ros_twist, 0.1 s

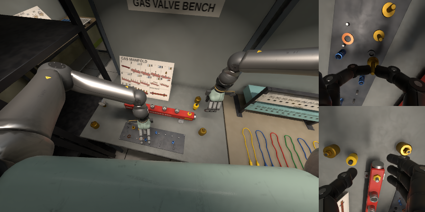R 517 -291 178, -1 1 -100, -100 -2 1, 55, tips 0 -37 144, 23 35 146, 0 36 147, -23 36 147. L 391 103 56, 0 -1 -100, 100 8 0, 4, tips 0 13 128, 23 -97 134, 0 -9 130, -23 -98 133. Base. Head 2 57. Camera 126 3 752, 54 2 -84, 4 -100 0

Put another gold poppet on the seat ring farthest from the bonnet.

right_twist: {linear: {x: -0.002, y: 0.004, z: 0.002}, angular: {x: 0.00, y: 0.00, z: 0.00}}
right_gripper: {position: 0.055}
right_thumb: {thumb_x: 0.000, thumb_y: 0.000, thumb_z: 0.000}
right_index: {index_x: 0.000, index_y: 0.000, index_z: 0.000}
right_middle: {middle_x: 0.000, middle_y: 0.000, middle_z: 0.000}
right_ring: {ring_x: 0.000, ring_y: 0.000, ring_z: 0.000}
left_twist: {linear: {x: 0.097, y: -0.174, z: 0.177}, angular: {x: 0.08, y: -0.01, z: -0.19}}
left_gripper: {position: 0.000}
left_thumb: {thumb_x: 0.000, thumb_y: 0.000, thumb_z: 0.000}
left_index: {index_x: 0.000, index_y: 0.024, index_z: 0.018}
left_middle: {middle_x: 0.000, middle_y: 0.000, middle_z: 0.000}
left_ring: {ring_x: 0.000, ring_y: 0.017, ring_z: 0.012}
cmd_vel: {linear: {x: 0.000, y: 0.000}, angular: {z: 0.00}}
head: {pan: 0.00, tilt: 0.00}
